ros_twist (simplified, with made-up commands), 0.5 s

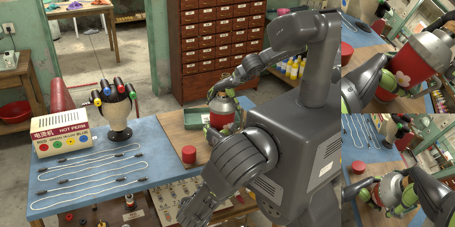R 475 -154 203, 1 0 -100, 93 38 1, 96, tips 15 -23 117, 21 108 123, 4 103 125, -12 100 121, -28 101 104. L 471 -153 98, 47 -86 -21, -88 -47 -2, 96, tips 19 12 123, 22 -109 123, 5 -102 126, -13 -102 122, -28 -104 102. Base. Camera -324 632 859, 71 -47 -53, -58 -81 -5

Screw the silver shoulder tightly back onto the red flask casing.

right_twist: {linear: {x: 0.000, y: -0.002, z: 0.000}, angular: {x: -0.01, y: 0.01, z: -0.09}}
right_gripper: {position: 0.091}
right_thumb: {thumb_x: 0.006, thumb_y: 0.090, thumb_z: 0.011}
right_index: {index_x: -0.002, index_y: -0.052, index_z: 0.007}
right_middle: {middle_x: 0.000, middle_y: -0.032, middle_z: 0.000}
right_ring: {ring_x: 0.000, ring_y: 0.000, ring_z: 0.000}
right_little: {little_x: 0.000, little_y: 0.000, little_z: 0.000}
left_twist: {linear: {x: 0.000, y: 0.000, z: 0.000}, angular: {x: 0.00, y: 0.00, z: 0.00}}
left_gripper: {position: 0.087}
left_thumb: {thumb_x: 0.000, thumb_y: 0.000, thumb_z: 0.000}
left_index: {index_x: 0.000, index_y: 0.000, index_z: 0.000}
left_middle: {middle_x: 0.000, middle_y: 0.000, middle_z: 0.000}
left_ring: {ring_x: 0.000, ring_y: 0.000, ring_z: 0.000}
left_little: {little_x: 0.000, little_y: 0.000, little_z: 0.000}
cmd_vel: {linear: {x: 0.000, y: 0.000}, angular: {z: 0.000}}
